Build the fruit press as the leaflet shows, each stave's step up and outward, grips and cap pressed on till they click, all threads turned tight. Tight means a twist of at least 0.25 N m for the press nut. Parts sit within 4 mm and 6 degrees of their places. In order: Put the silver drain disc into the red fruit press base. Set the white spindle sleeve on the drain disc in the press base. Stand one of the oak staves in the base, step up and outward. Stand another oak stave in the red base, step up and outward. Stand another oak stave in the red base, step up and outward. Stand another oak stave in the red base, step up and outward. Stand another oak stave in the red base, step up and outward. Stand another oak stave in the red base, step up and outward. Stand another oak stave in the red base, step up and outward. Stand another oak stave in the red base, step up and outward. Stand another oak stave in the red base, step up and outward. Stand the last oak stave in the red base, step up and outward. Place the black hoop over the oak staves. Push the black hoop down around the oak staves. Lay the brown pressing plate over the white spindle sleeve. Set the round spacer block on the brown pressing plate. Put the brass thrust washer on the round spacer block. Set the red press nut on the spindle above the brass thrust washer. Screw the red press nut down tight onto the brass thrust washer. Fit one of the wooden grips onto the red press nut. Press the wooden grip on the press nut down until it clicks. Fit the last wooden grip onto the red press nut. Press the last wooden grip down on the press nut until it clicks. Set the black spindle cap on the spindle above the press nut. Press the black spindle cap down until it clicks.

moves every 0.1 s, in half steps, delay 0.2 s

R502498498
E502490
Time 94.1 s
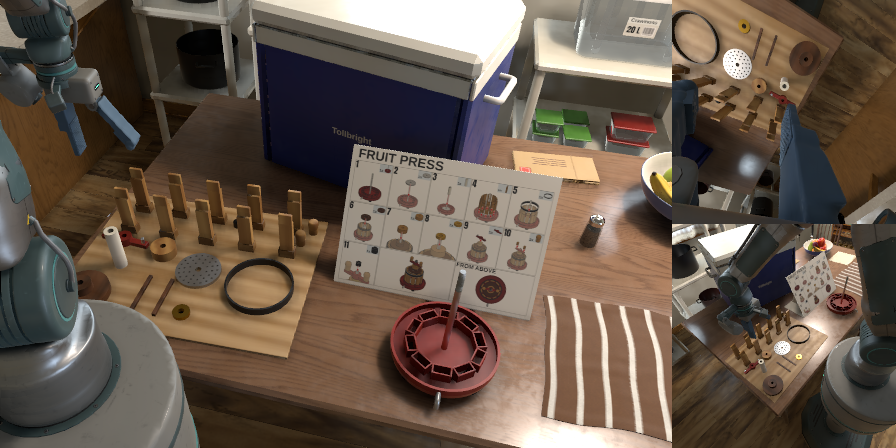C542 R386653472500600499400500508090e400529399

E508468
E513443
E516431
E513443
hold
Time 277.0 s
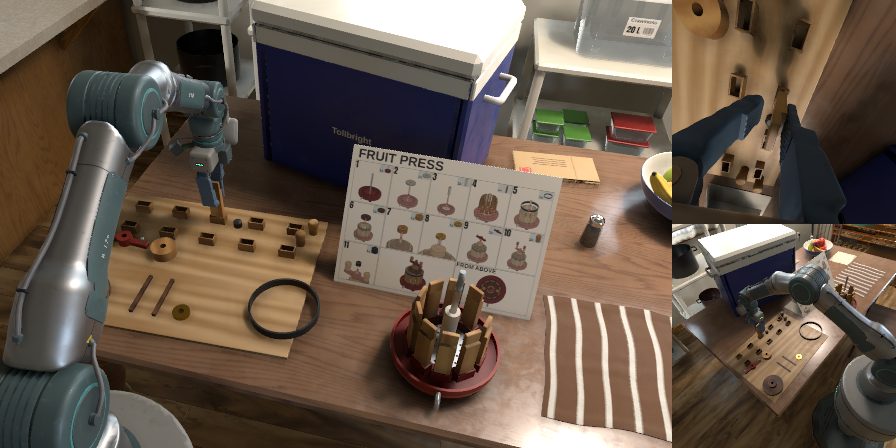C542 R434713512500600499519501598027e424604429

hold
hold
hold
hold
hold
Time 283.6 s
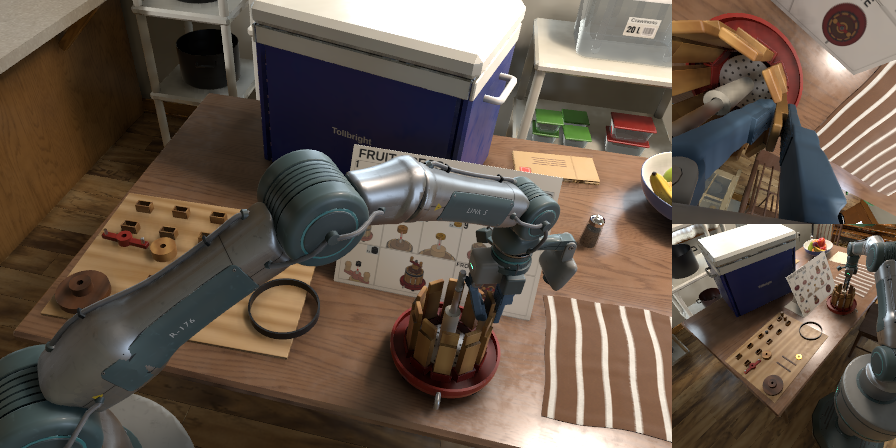C542 R573703418499600499600501507013e493605379

R498514498
hold
hold
R496496498500500500514
hold
hold
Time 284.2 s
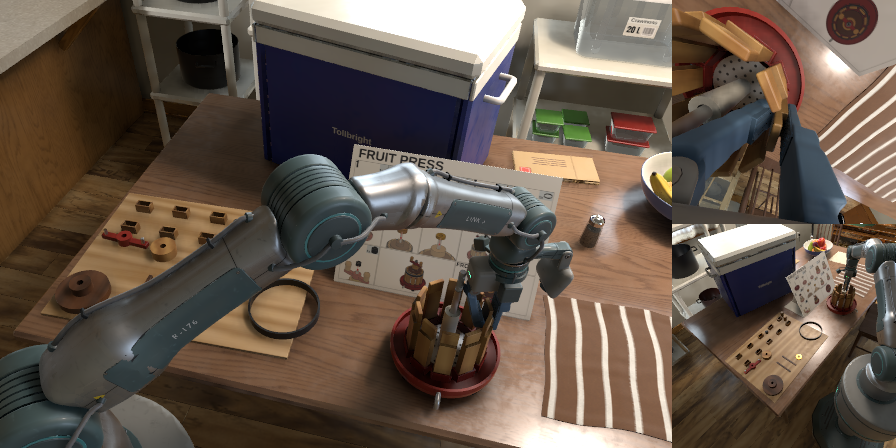C542 R573707418499600500600501507013e494607380

hold
R498494498
R500476498
R502450498
R500420498
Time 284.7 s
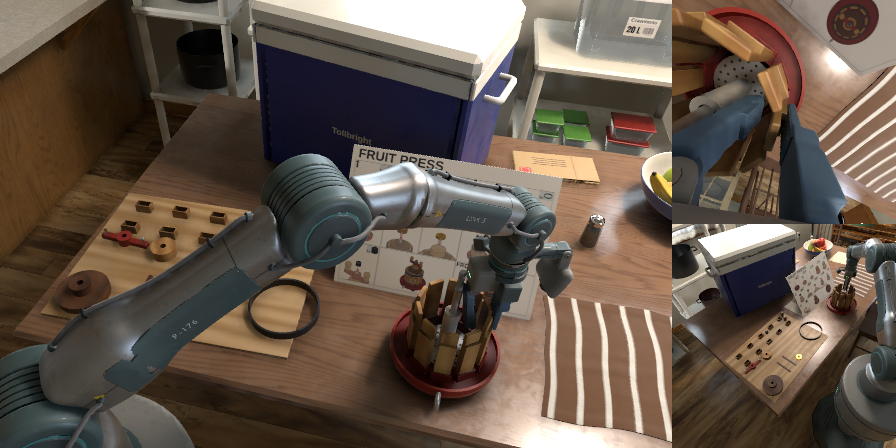C542 R573707418499600499600501507027e494606380

R498400500
R496398506
R491414515500500500486
R477442539500502500500
R462468566500506500500
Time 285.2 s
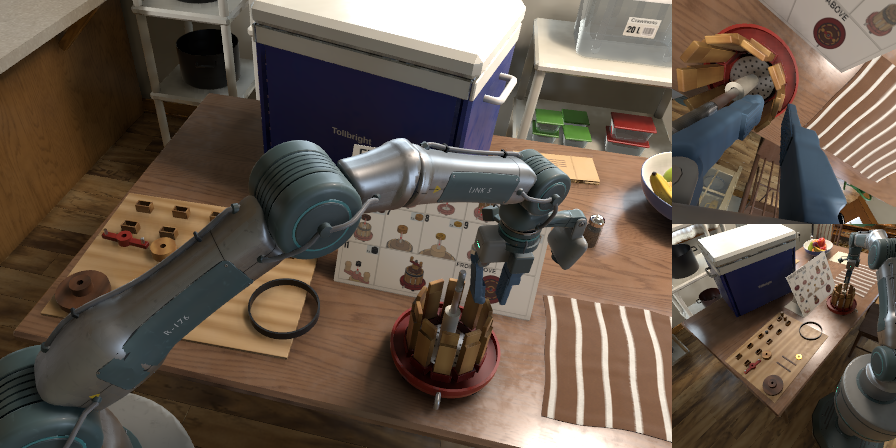C542 R574687418499600500600501507027e490600378

R445494589500508500500
R432514599500508500500
R419532594500510500500
R411542583502510500500
R402552567502510500500
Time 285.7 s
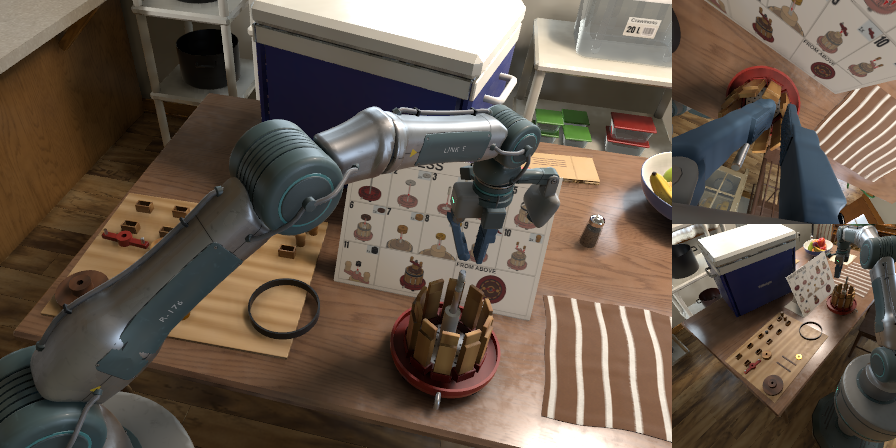C542 R563681436499600499600501502013e484598387

R395558551502510502500
R391562531500512502500
R388564511500512500500
R387564494502510500500
R389564478502508500500
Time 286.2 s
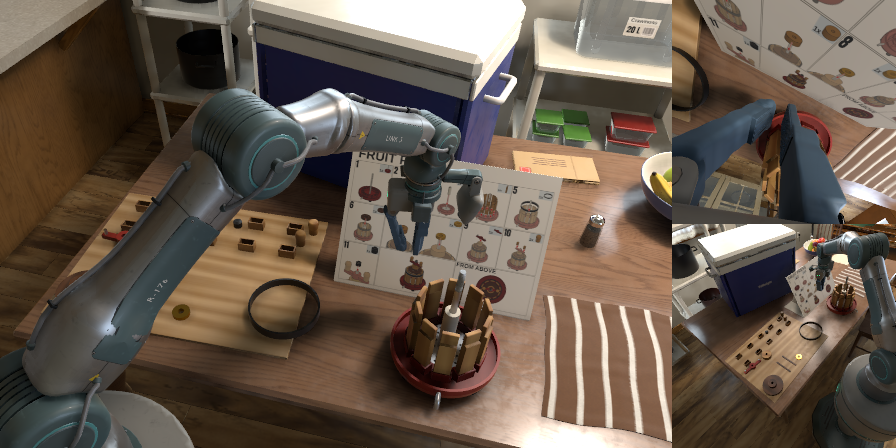C542 R537696453499600499600501492013e473592395

R393562463500508502500
R395562456500508502500
R405556452500508502500
R419550453500506502500
R444538464500504500500
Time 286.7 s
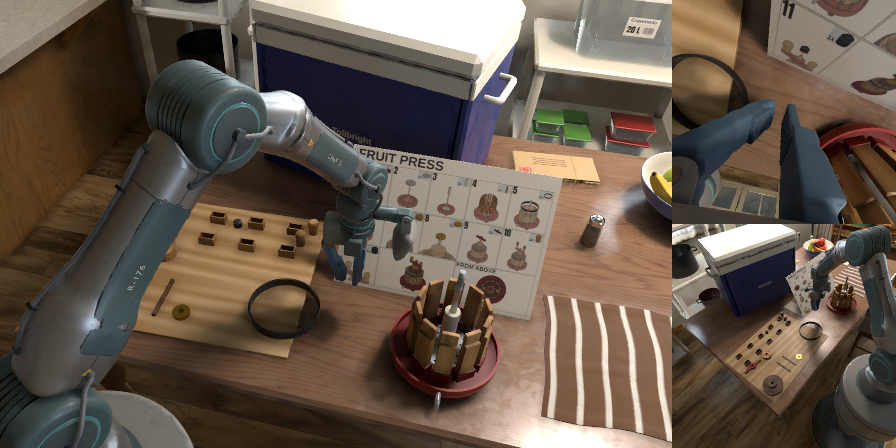C542 R509713447500600499599500484013e462584395

R464528474
R481512488
R493502495500502502500
hold
R500498498500500500500
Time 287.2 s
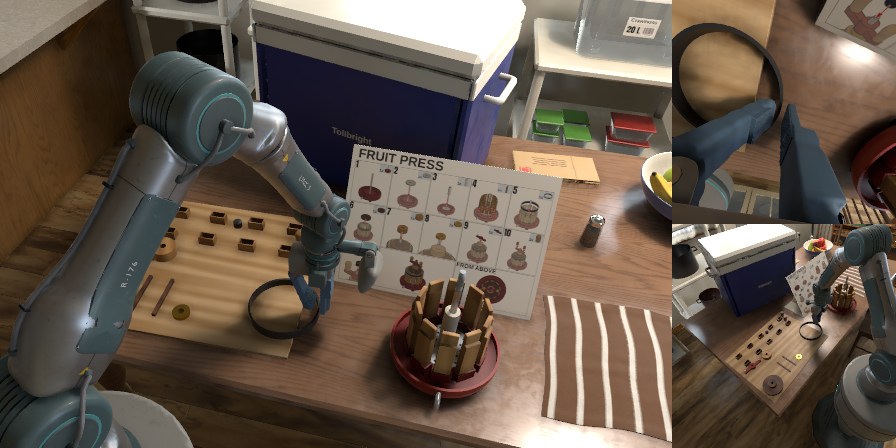C542 R496723438500600499598500480013e459582395

hold
hold
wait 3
R500498500
hold
hold
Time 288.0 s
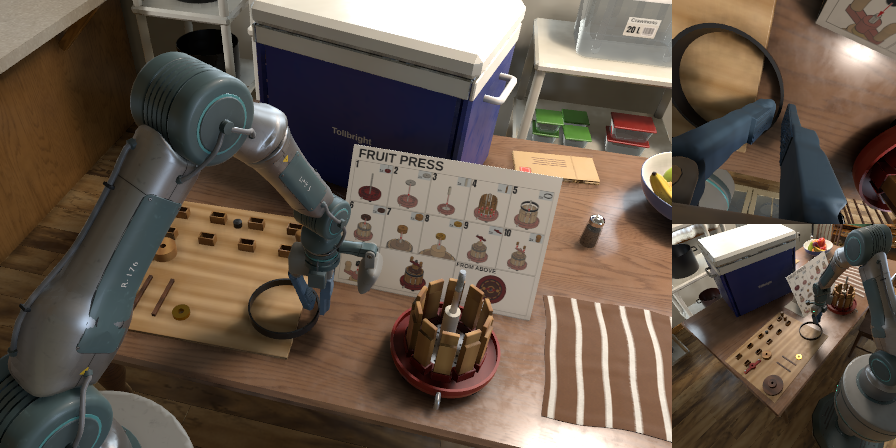C542 R496723438499600500598501480013e459582395

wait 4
R496510499
R496524499
R496530499
R496526499
R494520499
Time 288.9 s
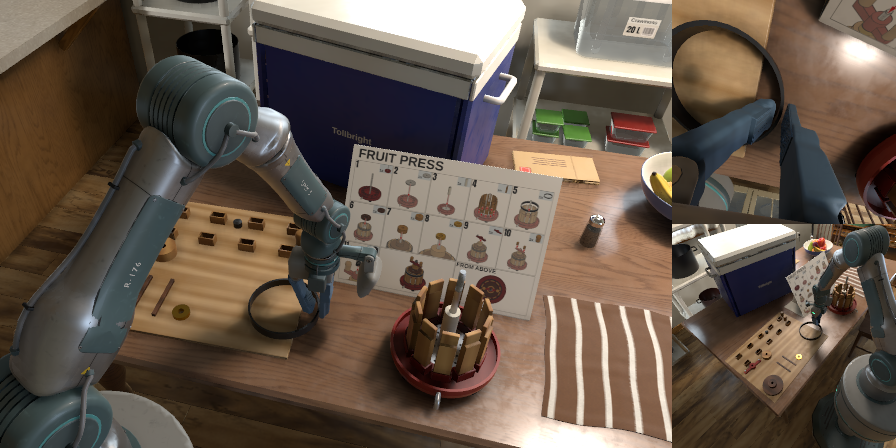C542 R496727439499600499598501480013e460584397

R492512500
hold
hold
R498498498
R498498498500500500487
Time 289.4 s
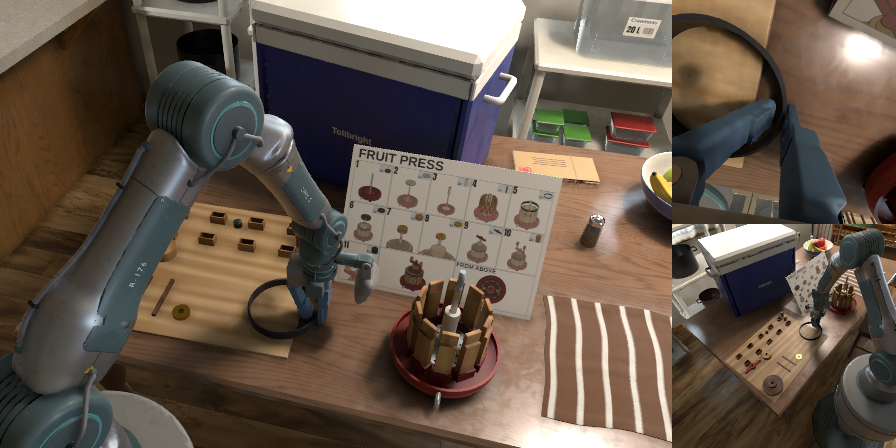C542 R495731439499600499598501480013e462587399

hold
hold
hold
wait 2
R500476498
R502450498
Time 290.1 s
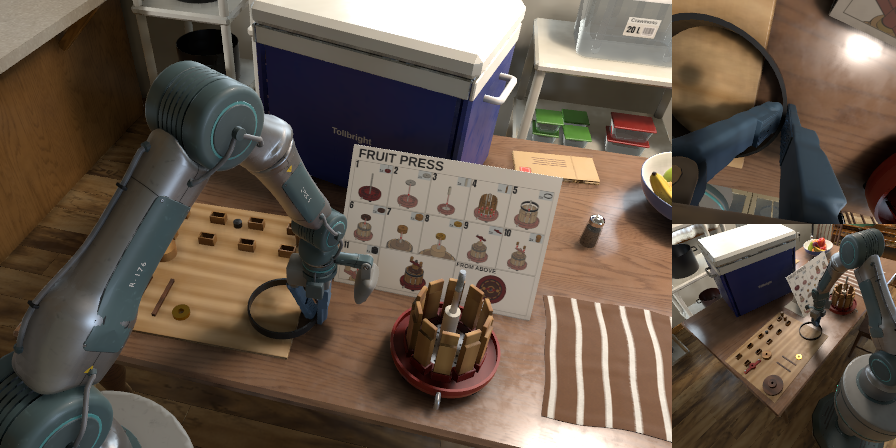C542 R495731439499600499598500480004e462587399

R511420494
R522404489
R542396485
R559396479
R570400473
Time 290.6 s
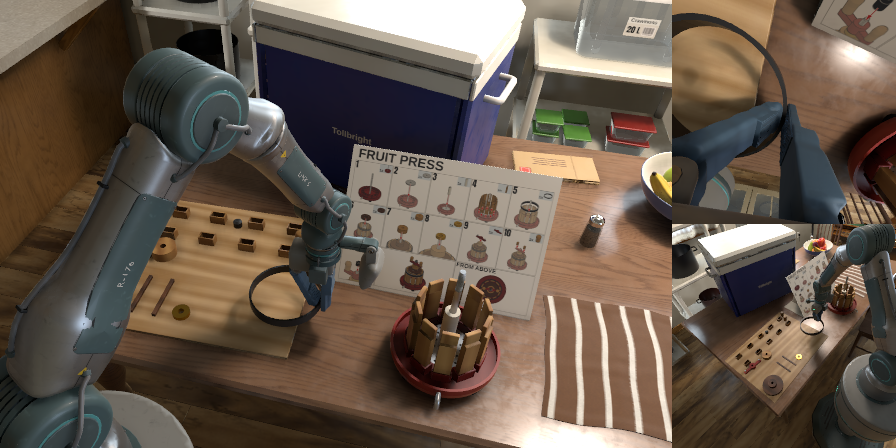C542 R497717438500600500598500480004e458579392

R575404470498502500500
R581410469500504500500
R585414469
R587418468500502500500
R589420466
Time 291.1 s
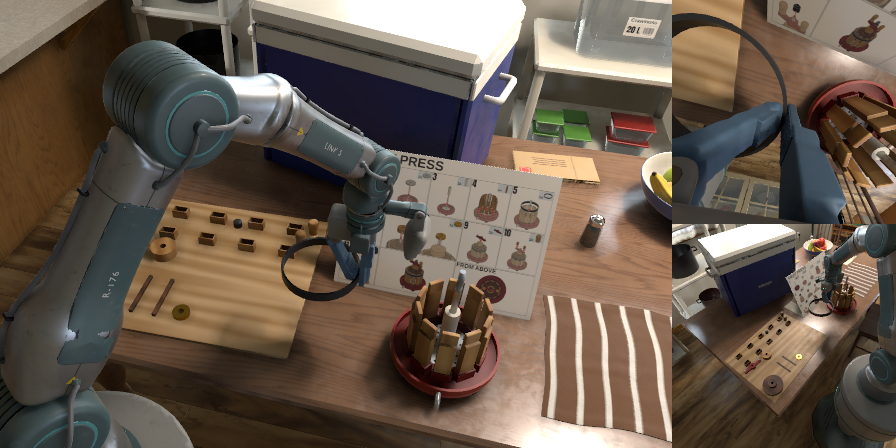C542 R516692432499600500598501479004e458573381

R590426465
R594428464500502500500
R598436463500504500500
R598444463
R592460465500502498500
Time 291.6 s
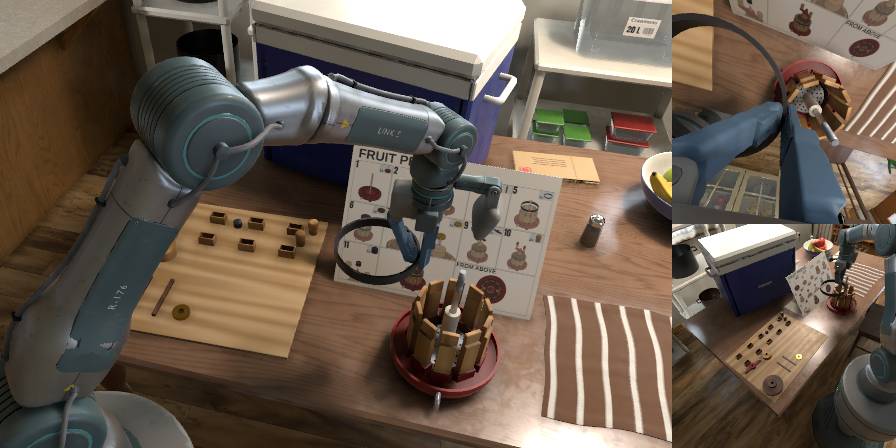C542 R540672423498600500597501478004e466575375

R581478470500502498500
R560506477
R543526481
R535534485
R537534484
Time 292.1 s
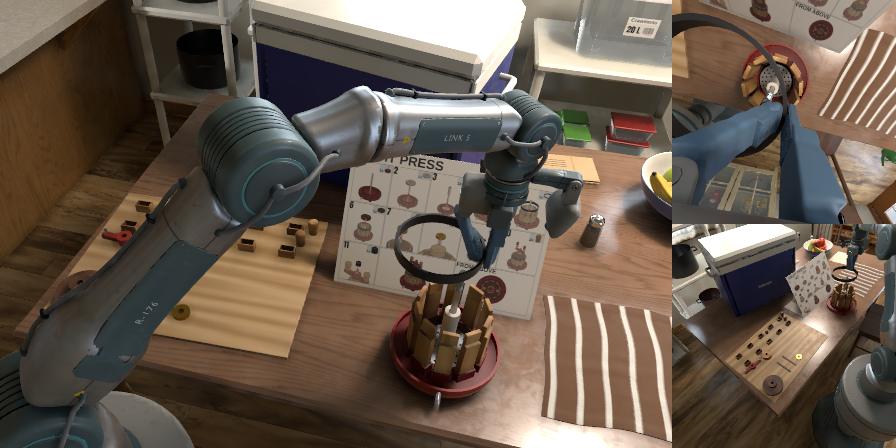C542 R564665416499600500597501476004e480586374

R533546485
R524562488
R511572493
R501574496
R496558499
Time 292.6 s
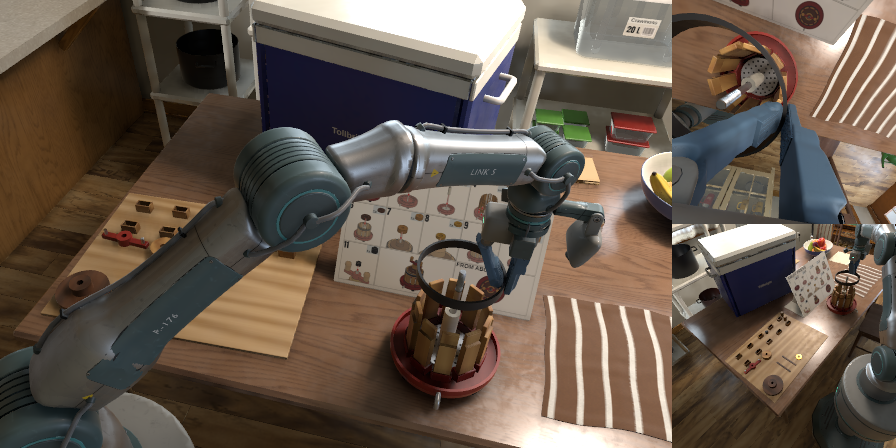C542 R573678412499600500597501476004e488595375

R495540497
R496518499
hold
R498494499
hold
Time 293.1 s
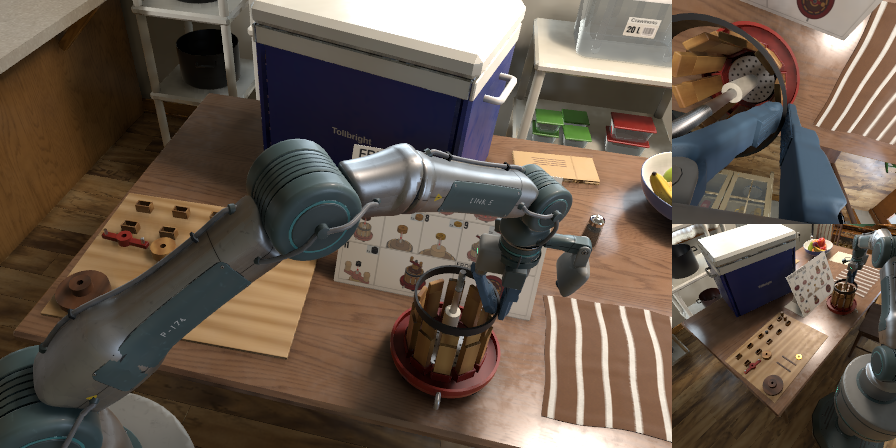C542 R573692412499600499597501476004e490599375

hold
hold
hold
R498496499500500502500
hold
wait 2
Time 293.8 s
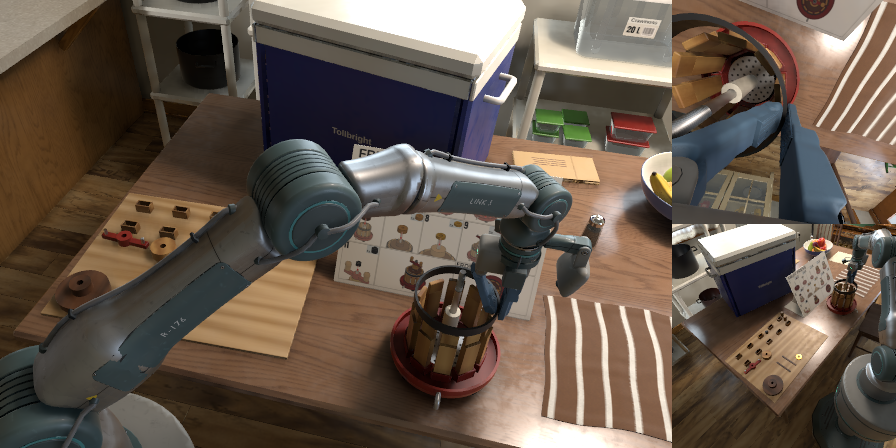C542 R573692412499600500597501476004e491599375

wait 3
R495494497
hold
hold
R498496499
hold
R498500499
R498508499
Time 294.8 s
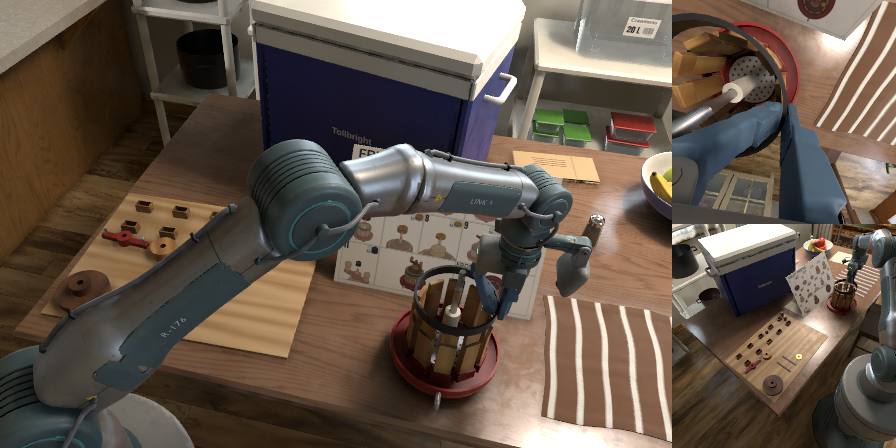C542 R573692412499600500597501476004e490599375

R498514499
R498514499502500500500
R498508499
R497500497
hold
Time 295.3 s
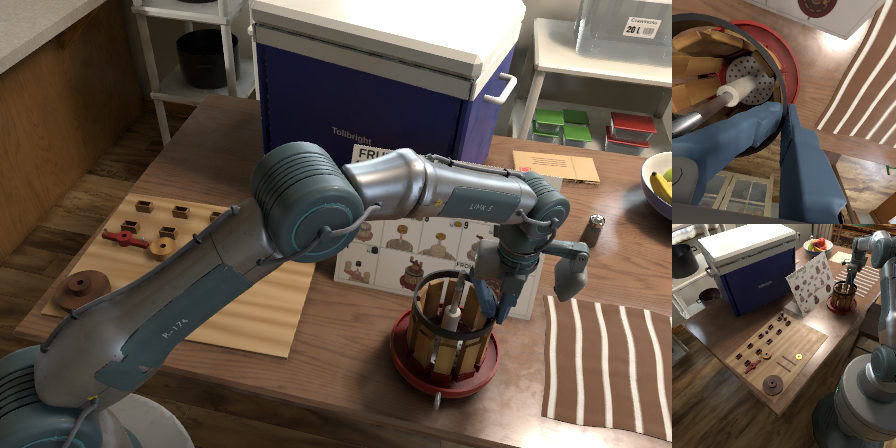C542 R573695412499600500597501476004e491600376

hold
R497500497500500500510
hold
R498498499
hold
hold
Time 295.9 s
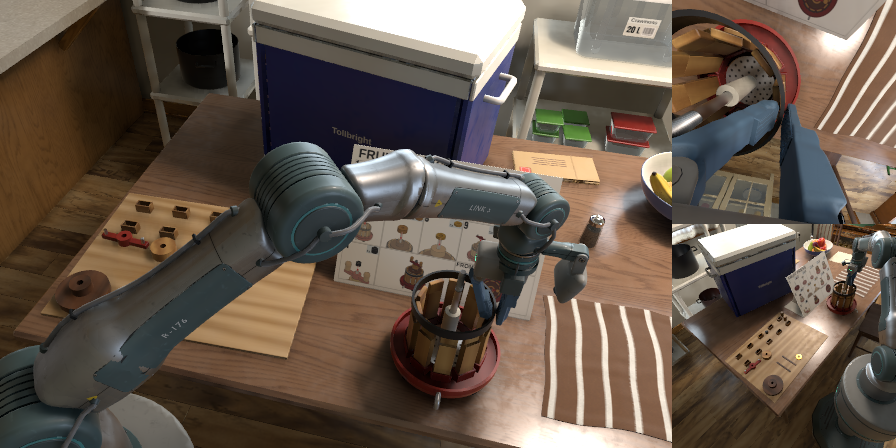C542 R573695412499600500597501476015e491600376

hold
R500492498
R501476498500500498500
R501460496
R499454496
R500464498
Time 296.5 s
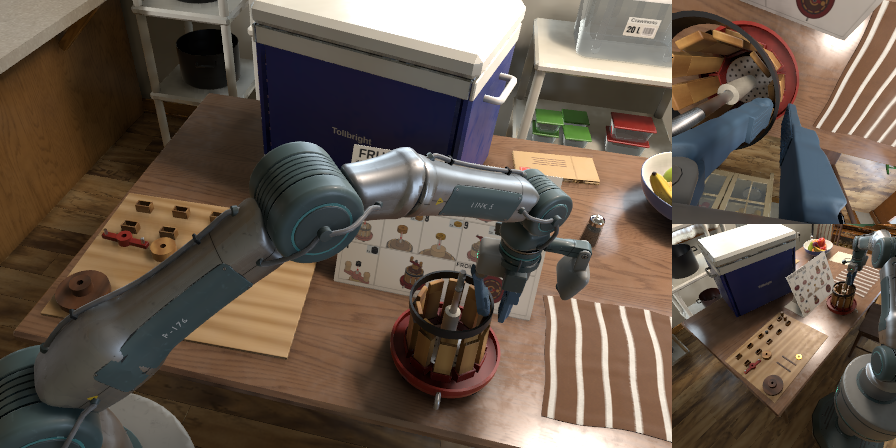C542 R574693412499600500597501476016e491599375

hold
hold
hold
hold
hold
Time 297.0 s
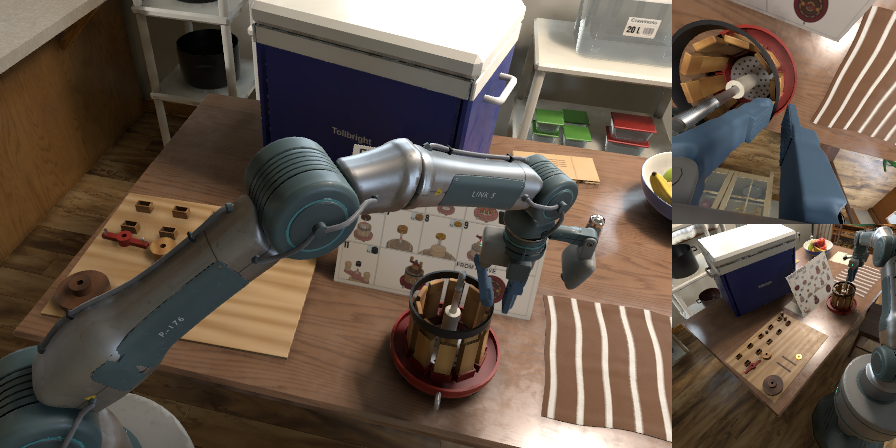C542 R574688412499600500597501476016e490597375

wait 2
R495476495500508500500
R490454492500516500514
R482438486500528500500
R476438483500538500500
R476456481499540503500
R479482483499534503500
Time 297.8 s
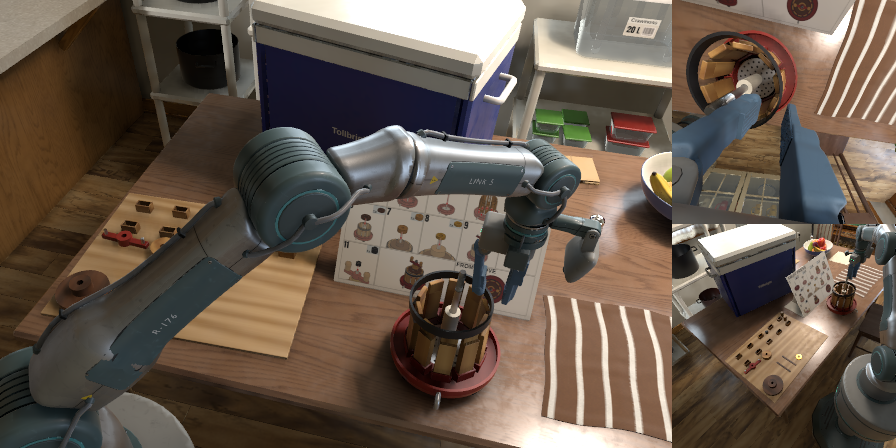C542 R572679410500600500592500461030e487593374

R485522490500522500500
R491550494500512500500
R493562497
R496560498
R498544497
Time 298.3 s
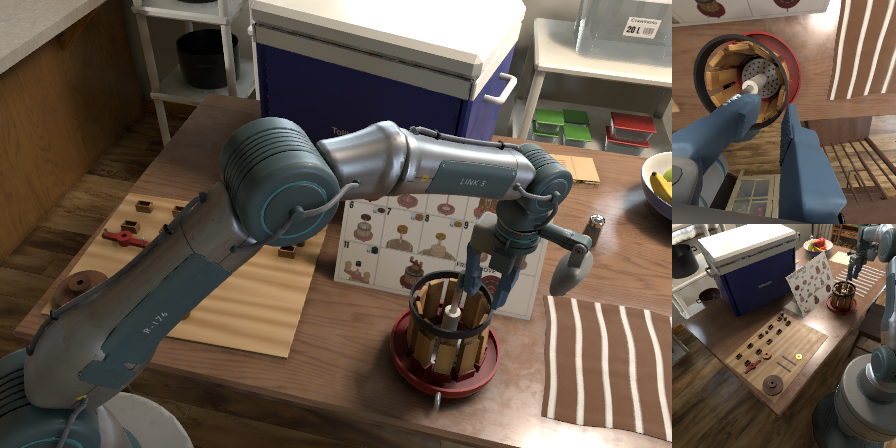C542 R568682408499600500581501442030e484589372

R498530497
R499522496
R499520496
R503520493
R503520493
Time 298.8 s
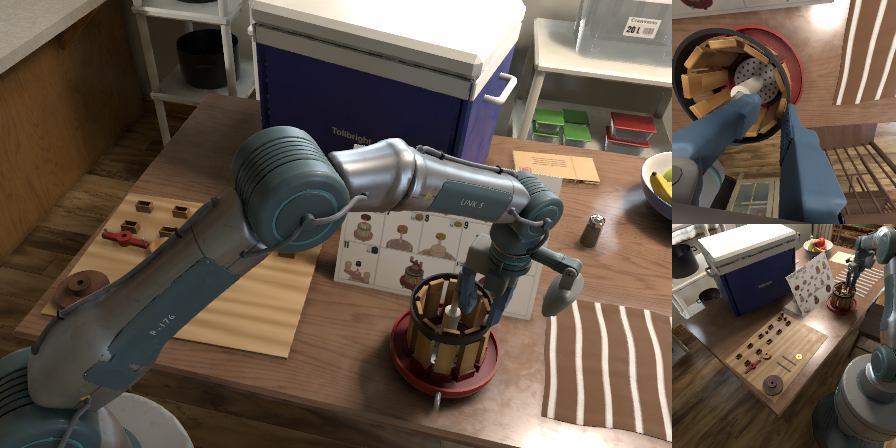C542 R568691407499600500581501442030e487593373

R504516495
R500514497
R498516497
hold
hold
